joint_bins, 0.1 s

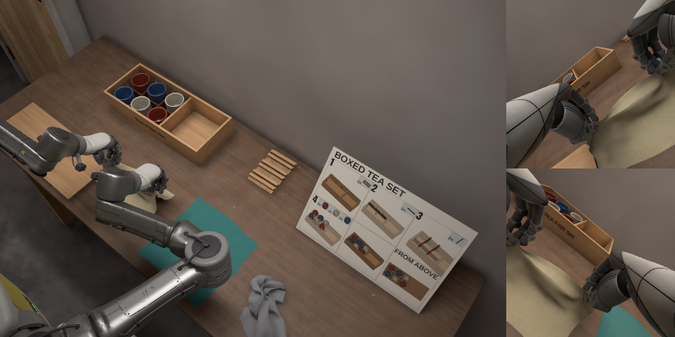R joints 79 31 -83 120 39 -88 101, 580 60 84, 5 1 -100, 99 12 5, 0, tips 18 46 132, 24 60 135, 6 58 134, -11 56 131. L joints 79 77 -99 138 31 -62 98, 565 235 83, 5 -1 -100, -100 3 -5, 0, tips 18 -45 132, 25 -61 135, 7 -60 135, -11 -56 132. Torso joints 635. Base. Camera 220 -686 1300, 42 38 -83, 65 -76 -2

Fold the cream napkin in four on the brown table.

129 126 128 129 129 125 130 1 128 128 129 128 128 128 128 128 128 128 128 128 131 124 127 127 130 126 129 0 128 128 128 128 128 128 128 128 128 128 128 128 128 128 128 128
